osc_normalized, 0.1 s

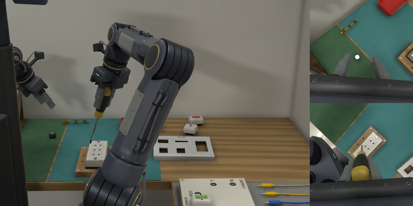R 389 -30 218, 2 33 -94, 92 -37 -11, 29. L 512 240 144, 49 -25 -84, -45 -89 0, 50. Base. Camera -839 -609 726, 89 30 -35, 32 -95 0

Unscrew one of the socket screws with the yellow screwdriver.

[-0.041, 0.007, 0.006, -0.121, -0.001, 0.047, 1.00, 0.000, 0.000, 0.000, 0.000, 0.000, 0.000, 0.08, 0.000, 0.000, 0.000]
